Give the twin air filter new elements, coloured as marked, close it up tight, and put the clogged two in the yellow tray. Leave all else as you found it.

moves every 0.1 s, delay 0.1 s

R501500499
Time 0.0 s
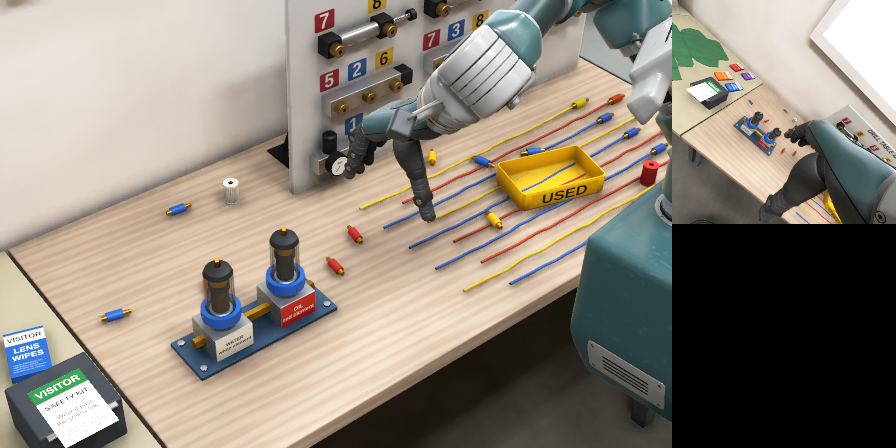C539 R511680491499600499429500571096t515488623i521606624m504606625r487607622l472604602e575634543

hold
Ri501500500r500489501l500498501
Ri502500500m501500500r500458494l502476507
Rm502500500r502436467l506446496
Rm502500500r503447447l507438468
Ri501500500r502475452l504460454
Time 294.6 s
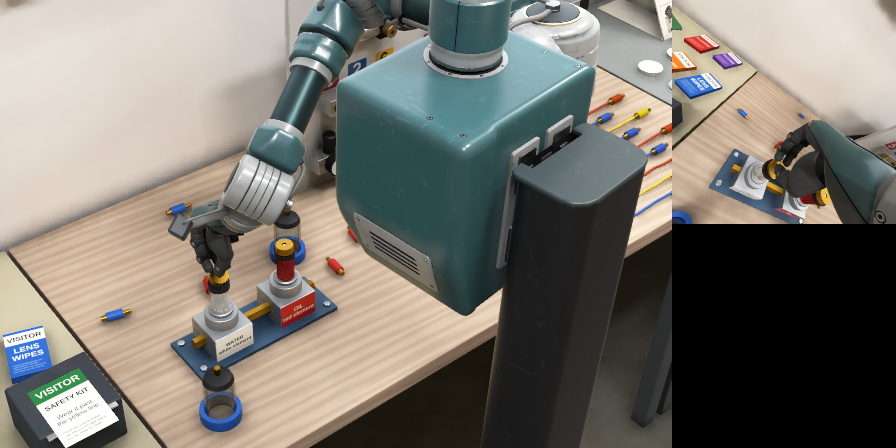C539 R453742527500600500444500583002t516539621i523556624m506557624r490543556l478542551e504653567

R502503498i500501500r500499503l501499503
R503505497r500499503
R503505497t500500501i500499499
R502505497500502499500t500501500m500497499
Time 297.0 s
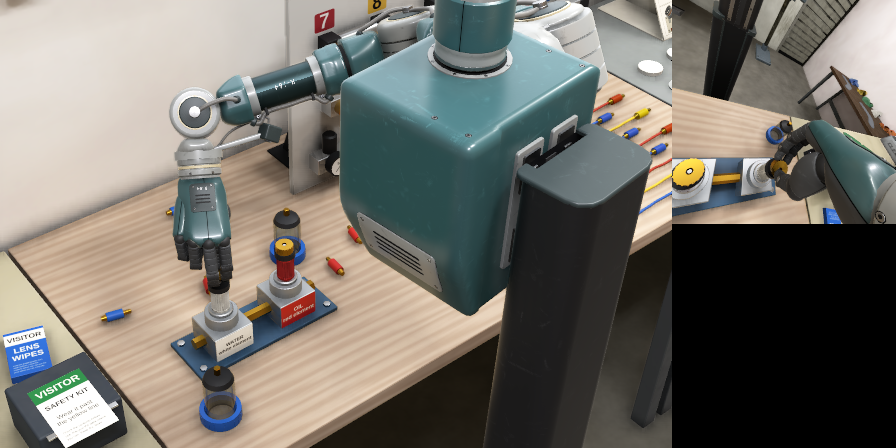C539 R454743527500600500503500400011t512532623i523557624m506560625r490541562l479540556e523678569

R499508500499521500500
R500508500500509499500
hold
hold
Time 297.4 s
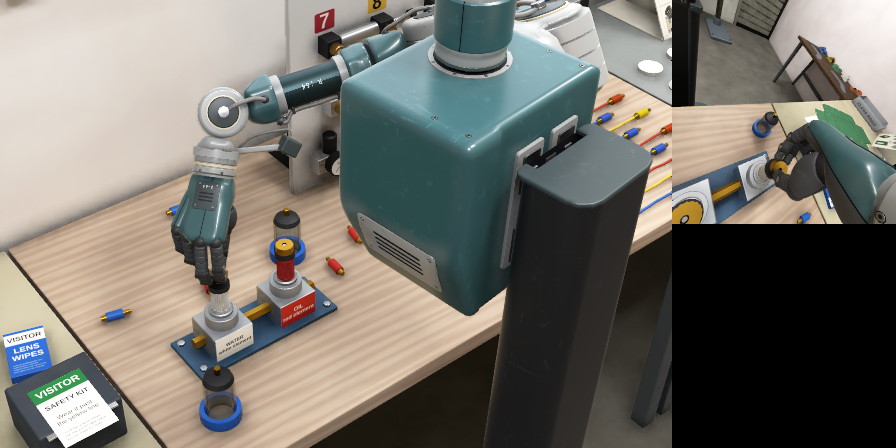C539 R453743527500600500477500403011t513532623i523557624m506559625r490541562l479540556e531679572

R500509501500500500500t502503500m500498500
Rt501501500m500499500
R501509501t500499500m500501500
R501508502500499500500t500498500i500502500m500501500
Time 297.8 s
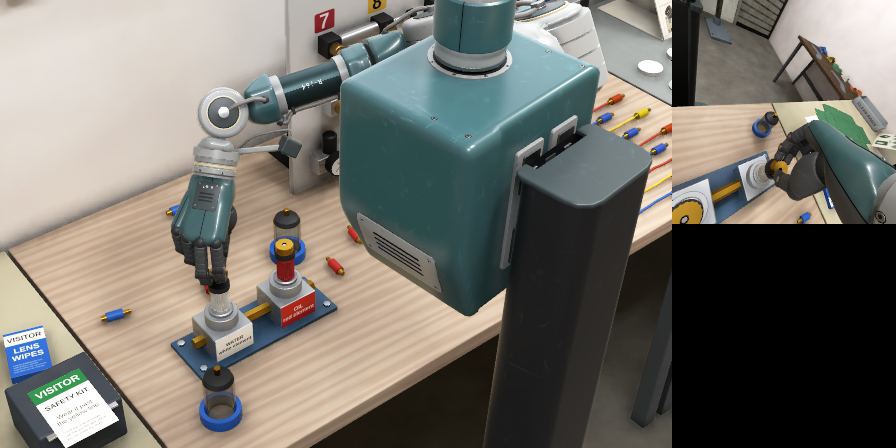C539 R453743527500600500477500403011t513532623i523557624m506560625r490541562l479540556e532679572

R500508502500489500500t500497500i500503500m500502500
R500508502500476499500t500496500i500503500m500503500
R499508501501460499500t500492501i500509501m500508501r500500501
R499507500501448500500t501485502i500515501m500514501r500500502l500500502
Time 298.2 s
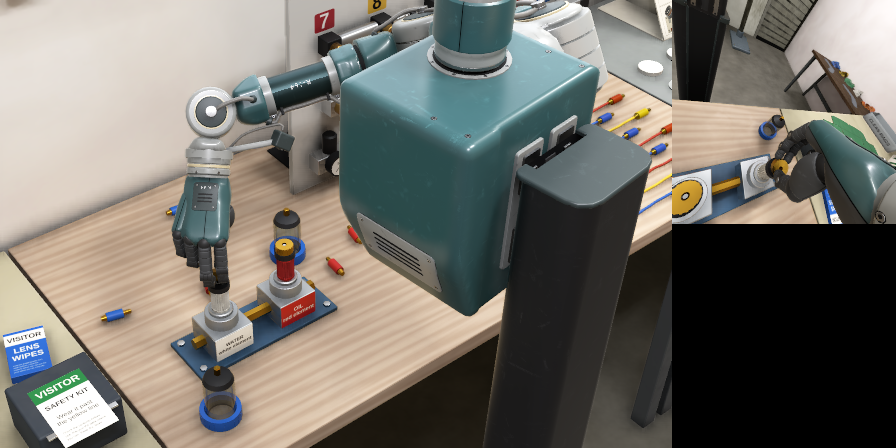C539 R453743527500600499499499400014t514532622i524560624m506562624r490541562l479540556e528679571

R500506500500442500500t501481503i500517502m500515502
R500505499500440499500t500480503i500512501m500507501r500500502
R499504500500440499500t497478502i500502500m500501500r500500502l500500501
R498504499500440499500t496480502i500498500m500498500l500500501
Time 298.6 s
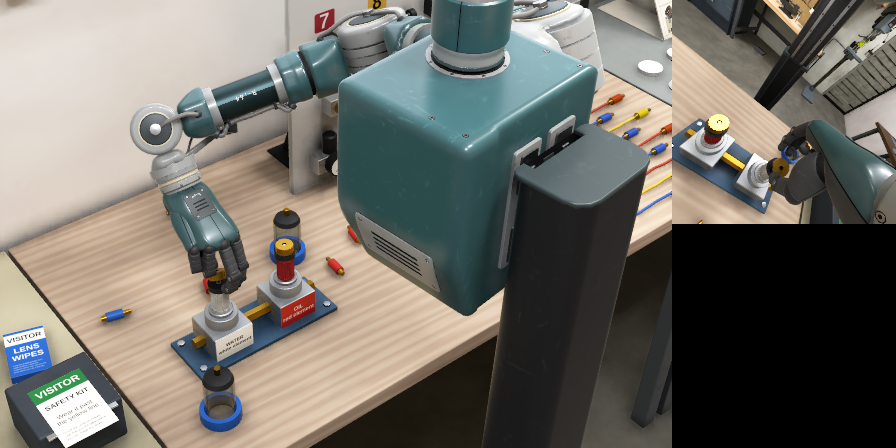C539 R453745527500600500571500430042t517519624i524577625m506576625r490541564l479540558e510676563

R500499498500440500500t498502500i500497500m500498500r500499501
R501498498500440500500t500509500r500499501
R501498498501441500500t500511500
R500499498501441500500l500499501
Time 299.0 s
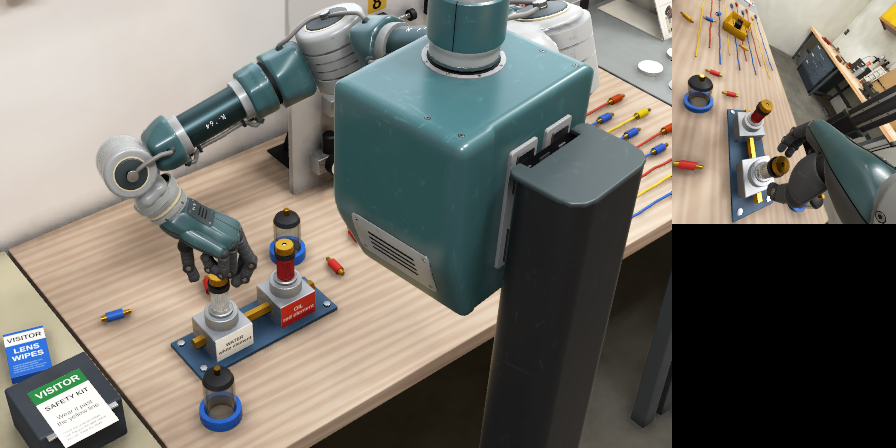C539 R453745527500600499600500507043t515516625i523574625m506574625r490540566l478540559e497671555

R500500498500441499500t500503500
R501500499500442499500
R501500499500442500500
R501500499500442500500
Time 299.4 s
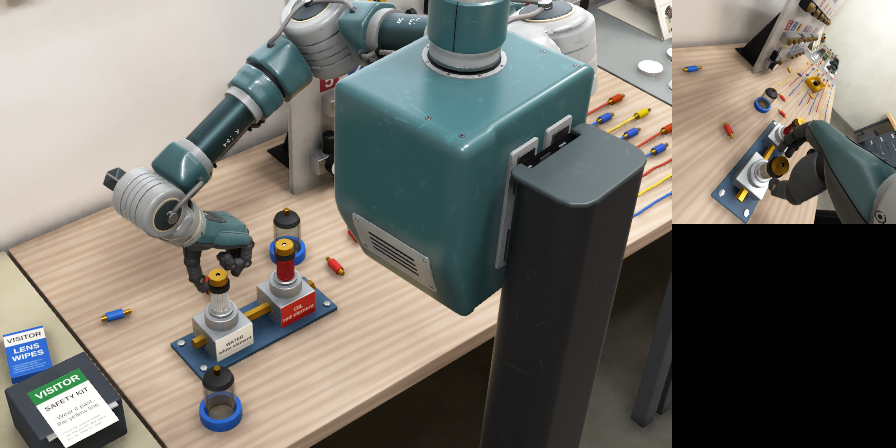C539 R453745527500600500562500578039t515520625i523574625m506574625r490540566l478539560e493664553

R501500498500442500500
R502500498500443499500e517491520
R502500498500453500500e524502523
R502500499500466500500e522505519
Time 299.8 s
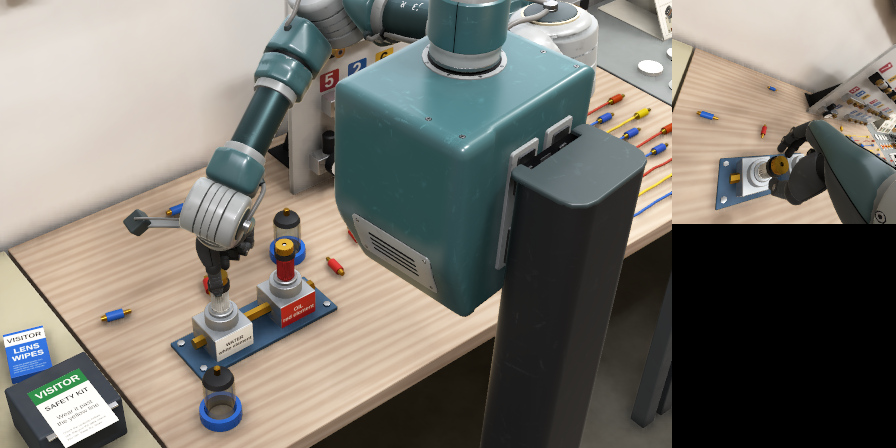C539 R453745526501600500486500599039t515520625i523574625m506574625r490540566l478539560e495655558

R500499499500482500500
R499500498500493500500
R499500498
hold
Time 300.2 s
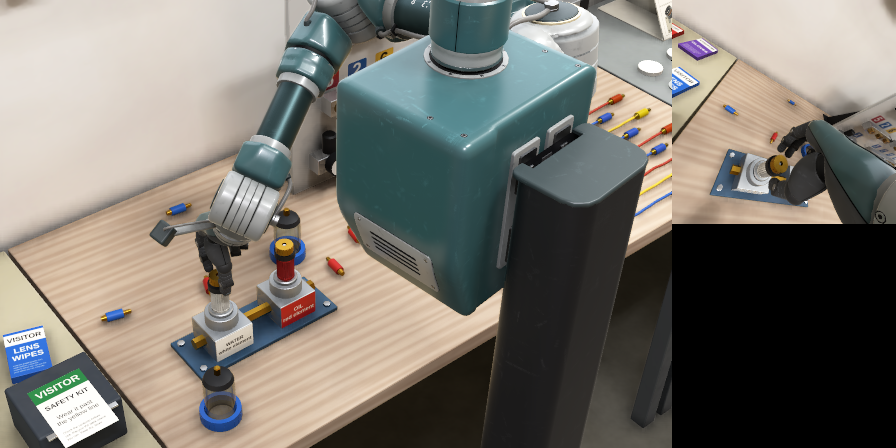C539 R453745526500600500463500593039t515520625i523574625m506574625r490540566l478539560e500656563

Rt500503500i500498500m500497500
Rt500509500i500492500m500491500
R500500499t500512500i500488500m500488500
Rt500509500i500491500m500492500
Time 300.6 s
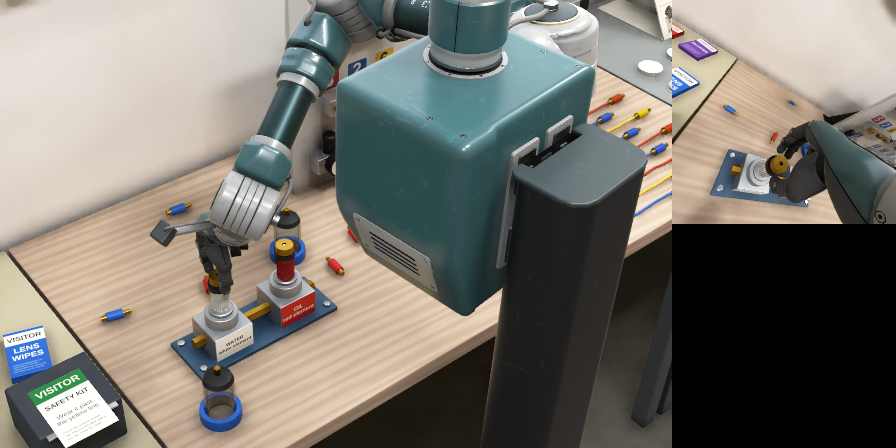C539 R453745526500600500463500593029t515525625i524569625m506568626r490540566l478539560e500656563

R500500499500503500500t501511497i499495499m500495498r500500499l501501499
R500500498500512500500t503526490i498488496m500489495r500500497l501501497
R499500498500525500500t505539481i497482492m499483491
R499500499500541500500t504536483r500500497
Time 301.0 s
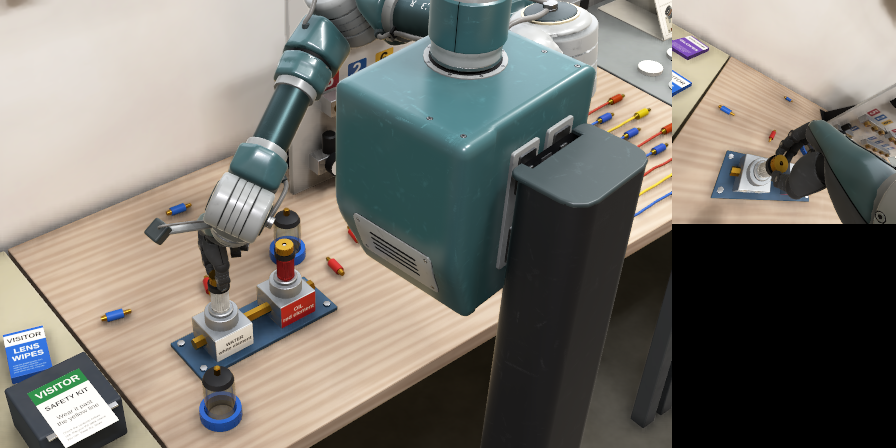C539 R453745526500600500473500596017t515531624i523564625m506562625r490540564l479540558e500657563

R498499500501553500500t504537483i497480493m499483492r500500497l500500498
R499499500501560500500t504536483i498481493l500500498e491524482
R500500501501561500500t505535484m500484493r500500497l501500498e487509483
R500500501501561500500t505533485i498484494m500486493r500500497l501501498e486496487
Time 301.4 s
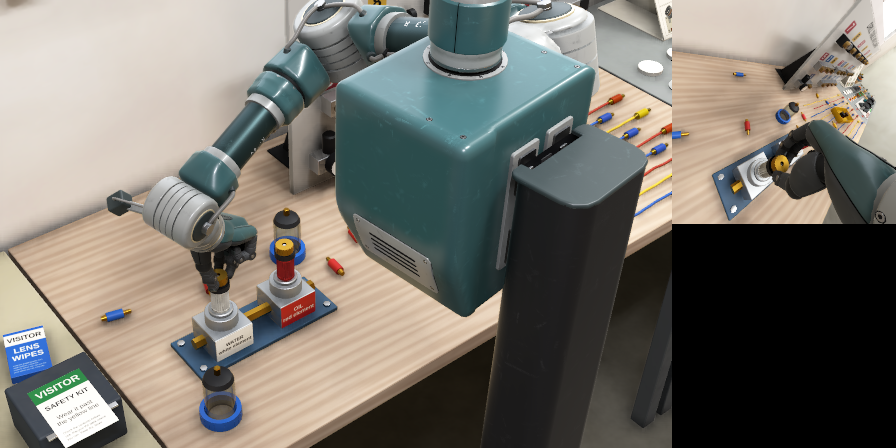C539 R453745526500600500546500589016t514531624i523563625m505562624r490540561l479540555e497667556

R500499501501562500500t505530487i498486495m500487494l500501498
R500499501500562500500t504528489i498487496m501489495r500501497l500500498e503510499
R501499502500562500500t504525490i498487496l500500498
R501500502500561500500t504525491i498488496m500489496l500501498
